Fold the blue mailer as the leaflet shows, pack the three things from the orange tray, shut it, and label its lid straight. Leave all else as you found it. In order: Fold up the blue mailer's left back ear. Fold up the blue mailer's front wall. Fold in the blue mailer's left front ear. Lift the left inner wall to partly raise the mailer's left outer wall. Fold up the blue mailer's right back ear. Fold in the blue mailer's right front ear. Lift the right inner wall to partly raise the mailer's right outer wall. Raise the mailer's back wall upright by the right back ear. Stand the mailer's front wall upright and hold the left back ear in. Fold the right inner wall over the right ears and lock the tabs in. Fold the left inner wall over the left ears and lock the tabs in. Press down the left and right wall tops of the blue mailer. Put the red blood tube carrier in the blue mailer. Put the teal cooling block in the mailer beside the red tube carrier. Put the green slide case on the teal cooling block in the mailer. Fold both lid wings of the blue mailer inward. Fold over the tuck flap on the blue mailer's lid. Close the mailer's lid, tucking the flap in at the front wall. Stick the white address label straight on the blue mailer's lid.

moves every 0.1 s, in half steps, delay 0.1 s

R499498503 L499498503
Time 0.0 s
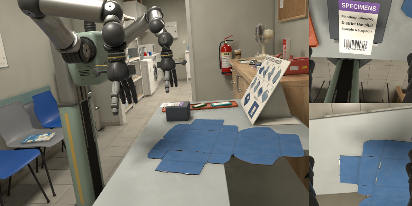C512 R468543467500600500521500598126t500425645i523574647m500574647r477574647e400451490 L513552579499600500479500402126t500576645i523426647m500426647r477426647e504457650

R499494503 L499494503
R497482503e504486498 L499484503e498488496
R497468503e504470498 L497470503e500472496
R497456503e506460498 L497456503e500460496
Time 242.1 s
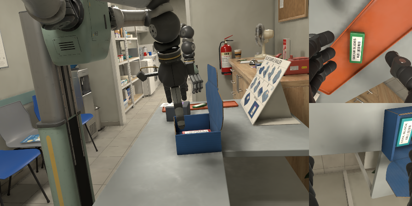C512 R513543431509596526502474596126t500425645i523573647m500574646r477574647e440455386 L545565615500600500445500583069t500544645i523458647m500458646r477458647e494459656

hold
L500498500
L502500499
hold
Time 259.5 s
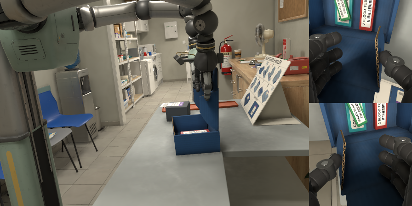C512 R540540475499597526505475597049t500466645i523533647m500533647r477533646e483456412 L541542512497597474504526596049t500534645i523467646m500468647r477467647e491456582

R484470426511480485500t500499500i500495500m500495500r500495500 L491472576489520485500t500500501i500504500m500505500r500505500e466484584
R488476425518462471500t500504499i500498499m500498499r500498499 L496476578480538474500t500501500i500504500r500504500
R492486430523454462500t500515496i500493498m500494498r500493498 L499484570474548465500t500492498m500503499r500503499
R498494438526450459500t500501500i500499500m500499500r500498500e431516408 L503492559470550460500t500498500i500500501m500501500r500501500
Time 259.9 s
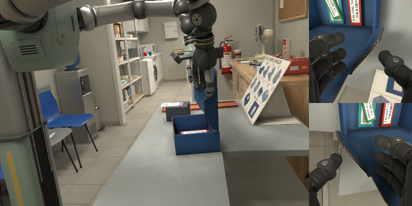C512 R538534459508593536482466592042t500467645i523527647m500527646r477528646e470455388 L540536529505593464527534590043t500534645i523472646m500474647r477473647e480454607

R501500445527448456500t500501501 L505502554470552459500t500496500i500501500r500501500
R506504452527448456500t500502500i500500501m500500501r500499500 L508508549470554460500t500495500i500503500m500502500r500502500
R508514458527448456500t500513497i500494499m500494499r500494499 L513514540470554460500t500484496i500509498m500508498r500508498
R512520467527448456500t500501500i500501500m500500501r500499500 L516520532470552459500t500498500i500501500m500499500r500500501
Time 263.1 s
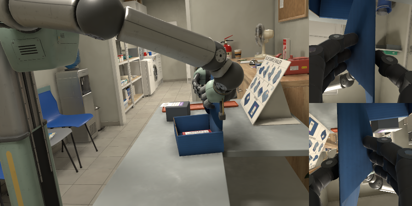C512 R549548473503547588400498504030t500472645i523512647m500520646r477526646e473479394 L549550513495547412600502495027t500525645i523488647m500480646r477474646e482479601

R500498500t500525489i500486493m500487495r500487496 Lt500473487i500515493m500515495r500515496
Rt500519491i500487494m500489496 Lt500478489i500518492m500514495r500513496
Rt500512494i500488494m500492497r500495498 Lt500485493i500519492m500513496r500509498
Rt500516493i500483493m500487496r500491498
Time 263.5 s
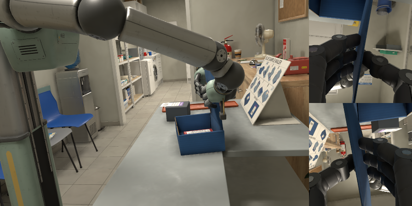C512 R549548474503547588400498504004t500489640i523506644m500510644r477515643e473479394 L550550512494547412600502495002t500509640i523493645m500489644r477485644e483479600

Ri500484493 Lt500483492r500509497
Rr500491498 Lt500481491i500518491m500512495r500510496
Rt500518491i500484492m500487495r500491497 Lm500512495
Rt500519491r500490497
Ri500483493
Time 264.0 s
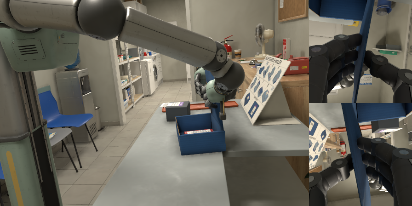C512 R549548474503547588400498504003t500488641i523504645m500508645r477513644e473479394 L550550513495547412600502495002t500510641i523494646m500491645r477487644e483479600

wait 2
Rt500521490i500483491m500486494r500489495
Rt500516493i500487494m500490496r500492497 Lt500485493i500514493m500510496r500508497
Rt500506498i500495498m500496499r500497499 Lt500495498i500505498m500503499r500503499
Rt500500499i500501500m500501500r500501500 Lt500501500i500499500m500499500r500499500
Rt500499500
Ri500501499m500501499 Lm500499500r500499500
Rt500500499m500501499r500501499 Lt500501500i500500499r500499500
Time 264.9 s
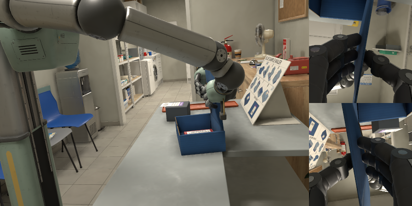C512 R549548473503547588400498505006t500486643i523505647m500509646r477514645e473479394 L550550513495547412600502495005t500512642i523492646m500489645r477486645e482479600

Rt500498500i500502500m500503500r500503500 Lt500502500i500498500m500497500r500497500
Rt500492500i500509500m500510500r500509501 Lt500509501i500491500m500491500r500491501
Rt500485502i500515500m500517501r500515502 Lt500516501i500484499m500485500r500485501
Rt500481501i500521500r500518501 Lt500520502i500482500m500485501r500482501
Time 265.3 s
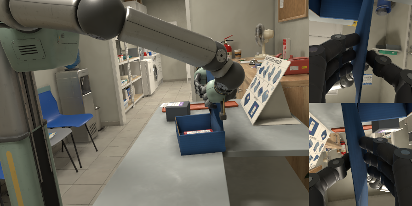C512 R549548473503547588400498505014t500482643i523508646m500513645r477517645e473479394 L550550513495547412600502495013t500516643i523489646m500485646r477481645e482479600

Rt500482501i500516500r500515501 Lm500491501r500485501
Rt500492500i500509500r500511500 Lt500505501i500494500r500489500
Rt500500501r500505500 Lt500499500i500498500r500494500
Rt500505500r500496500 Lt500497500r500499500
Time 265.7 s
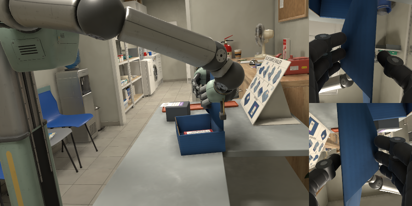C512 R549548473503547588400498505046t500464644i523527646m500527646r477536646e473479394 L549550513495547412600502495043t500533645i523472646m500472646r477463646e482479600

Rt500506500r500492500 Lr500506500
Rm500500501r500491500 Lr500508500
R497498497t500503500 L497498503r500508500
R492498482r500495500 L494498518r500506500
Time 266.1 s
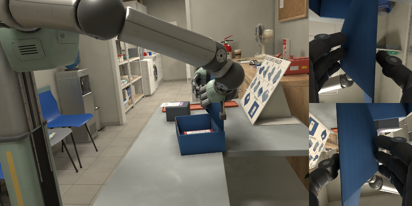C512 R549548473503547588400498504042t500469644i523528646m500528646r477532646e473479394 L549550513495547412600502495041t500530645i523472646m500472647r477465646e482479600

R489498463t500501500m500499500r500499500 L491498536r500505500
R487498453t500506499i500497500m500496499r500497499 L490498548t500496499i500501500m500502499r500501500
R487498449t500511497i500495499m500494498r500494498 L491498551t500490498i500505500m500505499r500503500
R491498439t500512497i500494499r500492498 L497498560t500486497i500507499m500507499r500504499
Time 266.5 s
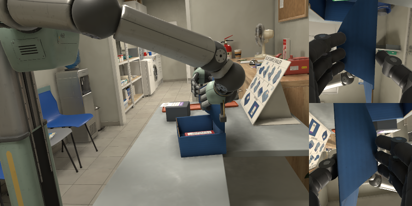C512 R548548467503547588400498505040t500469645i523528646m500527647r477531647e471478390 L549550520495547412600502495040t500530644i523472646m500472646r477470646e480478604

R496498428t500510498m500496499 L502498571t500503501i500499501m500499501r500502501
R496498428t500502500i500498500m500498500r500496500 L502498573t500507502i500496501r500500501
R495498432t500498502i500500501m500500501r500500501 L503498568
R496498458t500493502i500504501m500505501r500502501 L500498541m500498500
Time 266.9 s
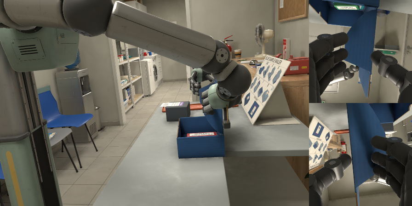C512 R547548452503547588400498505026t500479643i523522645m500522645r477524645e468477387 L549550534495547412600502495034t500525644i523474647m500474646r477472647e478476608

Rt500493502i500506501m500506501r500504501
hold
hold
Rt500498500i500501500
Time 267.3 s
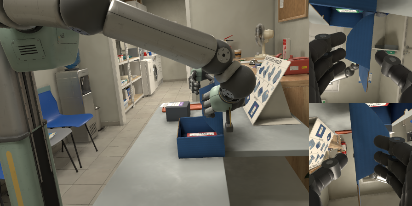C512 R546548447503547588400498505037t500472645i523527647m500527646r477527646e467476386 L549550540495547412600502495039t500529645i523472647m500472647r477472647e478476609

hold
hold
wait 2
R495460489493502499500t500504500i500496500m500497500r500497500 L487502499504484524500t500496500i500504500m500503500r500505500
R493422477483504496500t500503500i500498500m500499500r500499500 L475508497509470546500t500495500i500506500m500505500r500506500
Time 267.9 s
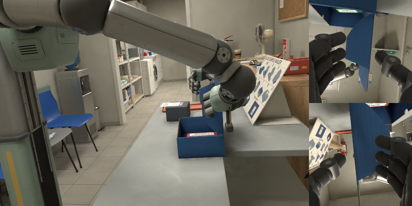C512 R546548447503547588400498505039t500470645i523528647m500527646r477528647e468476386 L549550539495547412600504497039t500529645i523472647m500472647r477472647e478476609

R490406472481504495500t500513497i500493499m500494499r500493499 L469512498512466554500t500495500r500506500
R488408477481504495500t500502500i500498500m500498500r500498500e480420478 L468512496513464555500t500495500i500506500m500505500r500506500e490500513
R494410492476504495500t500506498i500497499m500497499r500497499e486420487 L468516492513464557500t500495500i500506500m500505500r500506500
R498418512474504494500t500513495i500492498m500492498r500492498e493432499 L471518488513466555500t500495500i500506500m500505500r500506500
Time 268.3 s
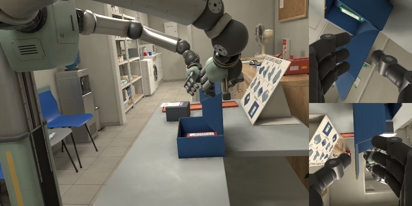C512 R545528441509560580400503509028t500477644i523523646m500524646r477524646e461460378 L543553539497554416587543524028t500524645i523479647m500478647r477479647e474476614

R503430538474504494500t500498501i500500501m500499501r500499501e504438514 L470524480513466555500t500495500i500506500m500505500r500506500
R505446563474504494500i500502501r500501501e519448529 L469526474512464554500t500495500i500506500m500505500r500506500
R506460582472506495500e530456541 L467530468513464555500t500495500i500506500m500505500r500506500
R507472588474506494500e540460555 L466530465513464555500t500495500i500506500m500505500r500506500
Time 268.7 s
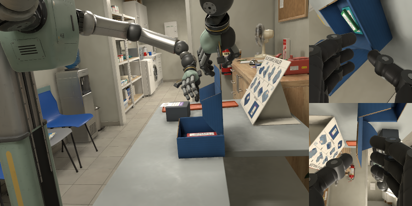C512 R546515451515574566401510511026t500478644i523522646m500522647r477522646e461447379 L537559534495560420552570549017t500518645i523486647m500484647r477486647e473479615

R508484586476504495500m500501500 L468532459513468551500t500495500i500506500m500505500r500506500
R509492583478504494500 L469536457511470545500t500495500i500506500m500505500r500507500
R509506572483504496500 L478536457506480530500t500495500i500506499m500505500r500505499
R510518559490502496500 L486534461504492514500t500495500m500505500
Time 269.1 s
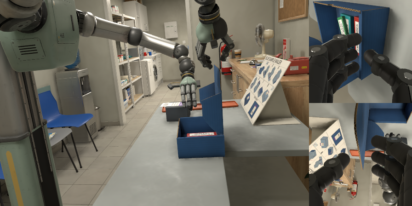C512 R549513469520584551402516513029t500476645i523523647m500523647r477523646e469439390 L530567525490564424512577563006t500513645i523493647m500489647r477493647e474485611

R509528542495502498500 L492528466t500495500i500502500m500505500
R508534529 L494526474t500495500m500504500r500501500
R505538522 L496522484t500493497i500504499m500504499r500504499
R504534520 L497518493t500483491i500509496m500510496r500509496
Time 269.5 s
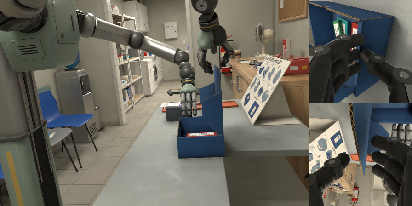C512 R551520477521585548402517513029t500476645i523523647m500523647r477523646e475440399 L529573519489564424509577564000t500508645i523496647m500493647r477495647e476489606

R503520512 L495514498t500488494i500508497m500508496r500508497
L496514500t500496498i500505498m500504498r500505499
Lt500501500i500503499m500504498r500503499
R499500498 Lm500504498r500503499
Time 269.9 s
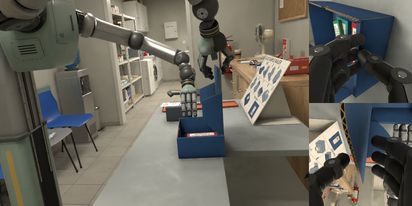C512 R552523480521585548402517513029t500476645i523523647m500523647r477523646e477443401 L530573518490563423509577563000t500506644i523495647m500492647r477496647e476490605

hold
Lm500503499r500504499
R500498496
R502500495
hold
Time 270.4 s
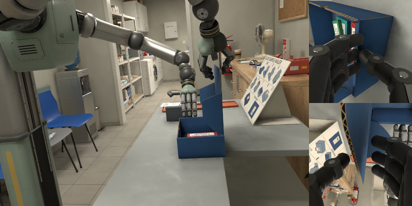C512 R552523479521585548402517513029t500476645i523523647m500523647r477523646e477443401 L530574519490563423509577563000t500507644i523494647m500492647r477495647e476490605

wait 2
Rt500503500i500497500m500496500r500497500 Lm500504499
Rt500505500i500495500m500495500r500495500
Rm500494500
Rt500505500i500495500m500494500r500495500
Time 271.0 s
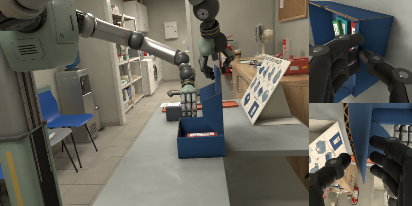C512 R552524479521585548402517513023t500479645i523520647m500519647r477519647e477443401 L530574519490563423509577563000t500507644i523494647m500492647r477495647e476490605

Rt500505500i500495500m500494500r500495500
Rt500505500i500495500m500494500r500495500
Rt500505500i500495500m500494500r500495500
Rt500505500i500495500m500494500r500495500
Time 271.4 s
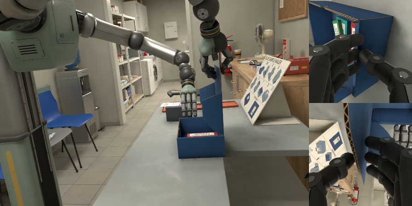C512 R552524479521585548402517513011t500484645i523514647m500513647r477514647e477443401 L530574519490563423509577563000t500507644i523494647m500492647r477495647e476490605

Rt500505500i500495500m500494500r500495500
Rt500505500i500495500m500494500r500495500
Rt500505500i500495500r500495500
Rt500499500i500497500m500499499r500495500
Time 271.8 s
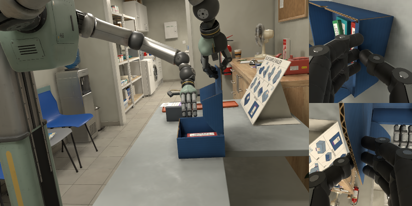C512 R552524479521585548402517513001t500489645i523509647m500507648r477508647e477443401 L530574519490563423509577563000t500507644i523494647m500492647r477495647e476490605

Rt500511494i500494497m500493496r500495497
Rt500522488i500489494m500487493r500491495
Rt500530482i500484492m500483492r500487493
Rt500528483r500488494
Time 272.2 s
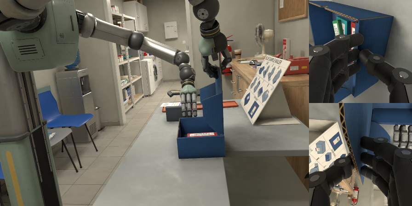C512 R552524479521585548402517513000t500490644i523508646m500506646r477505645e477443401 L530574519490563423509577563000t500507644i523494647m500492647r477495647e476490605

Rm500483492
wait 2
R488508497495500472500
R479516496492500445500e467506442
R470522495492500436500
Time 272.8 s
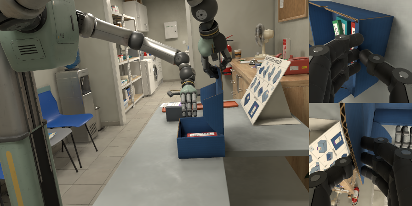C512 R552524479528584547404525513000t500491644i523508646m500506646r477504645e475444398 L530574519489563423509577563000t500507644i523494647m500492647r477495647e476490605

R470528495492500434500
R471530497490500435500 L497512497503500501500
R471530497491500437500
R471528499491500443500
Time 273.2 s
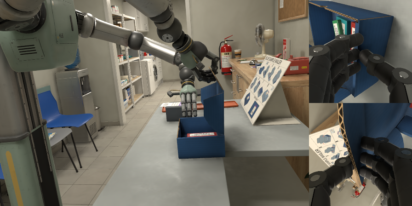C512 R547526480564564543427567510000t500490644i523508646m500505646r477503645e469449387 L530574519490563423509577563000t500507644i523494647m500492647r477495647e476491605

R473528498493500448500e491590484
R481530497493500453500i500484492r500490495e492610492
R491534495494502455500e495622509
R503538492493502457500e496618521
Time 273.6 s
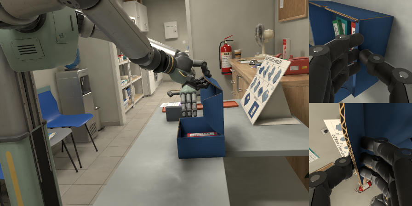C512 R542530481584537540458590506000t500491644i523508646m500505646r477503645e467467383 L530574519490563423509577563000t500507644i523494647m500492647r477495647e476490605

R514540492494502461500e495608528
R519538490497502467500e493592529
R516536491496502471500i500487493r500488494e493574529
R509536492496502469500
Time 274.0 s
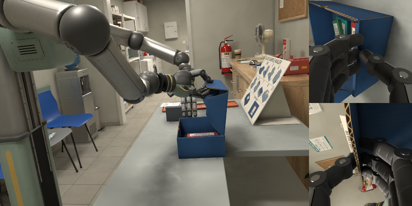C512 R545536480591513539484599502000t500491644i523505645m500505646r477506646e465489388 L530574519490563423509577563000t500507644i523494647m500492647r477495647e476491605

R500540494494502459500 L495512498
R493534494496502465500t500527483i500489495r500485493e488576544
R493520494499502483500e489542520
Ri500491495r500483491e494516507
